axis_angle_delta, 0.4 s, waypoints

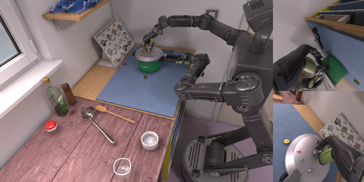R 647 -270 176, 0 -1 -100, 95 30 0, 18, tips 16 31 124, 23 63 124, 6 65 125, -10 40 64, -21 39 58. L 419 -254 115, 96 2 -30, 7 96 27, 23, tips 15 -27 124, 24 -64 125, 6 -66 125, -10 -43 56, -22 -42 51. Base. Camera 230 899 877, 32 -67 -67, -93 -37 -7

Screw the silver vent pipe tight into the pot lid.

right position: 0.1 0.0 0.0; rotation: 0.00 0.00 -1.00 44.7; gripper: 0.2; thumb: 0.2 3.1 -1.3; index: -0.1 -1.4 -0.5; middle: 0.0 -1.7 -0.7; ring: 0.0 0.0 -0.3; little: 0.1 0.0 -0.4
left position: 0.0 0.0 0.0; rotation: -0.83 0.47 0.29 0.1; gripper: 0.8; thumb: 0.0 -1.3 -0.4; index: -0.1 0.4 -0.1; middle: 0.0 1.0 -0.4; ring: 0.0 0.0 0.0; little: 0.0 0.0 0.0
base: 0.0 0.0 0.0
